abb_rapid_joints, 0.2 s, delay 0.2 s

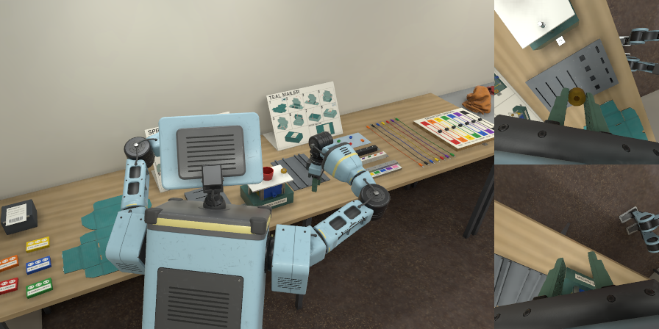R joints 135 53 -88 93 -81 102 148, 537 -327 978, 0 0 -100, -96 28 0, 38. L joints 144 19 -94 87 110 -96 148, 518 60 1013, 0 2 -100, -99 17 1, 26. Torso joints 334. Base. Camera -766 -246 2002, 80 12 -58, 14 -99 -1
T_ROB_R: MoveAbsJ [135.2,53.2,-87.9,93.5,-81.1,102.5,147.6], vmax, fine, tool0;
T_ROB_R: g_MoveTo 37.9;
T_ROB_L: MoveAbsJ [143.9,18.9,-93.6,86.7,110.4,-95.6,148.2], vmax, fine, tool0;
T_ROB_L: g_MoveTo 25.9;
Set_torso [334.0];
Set_base [0.0,0.0,0.0];

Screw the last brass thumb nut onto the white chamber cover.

T_ROB_R: MoveAbsJ [135.2,53.0,-87.8,93.5,-81.1,102.5,147.7], vmax, fine, tool0;
T_ROB_L: MoveAbsJ [144.0,19.0,-93.6,86.6,110.4,-95.5,148.1], vmax, fine, tool0;
T_ROB_L: g_MoveTo 13.5;
Set_base [-6.8,-16.1,-3.1];
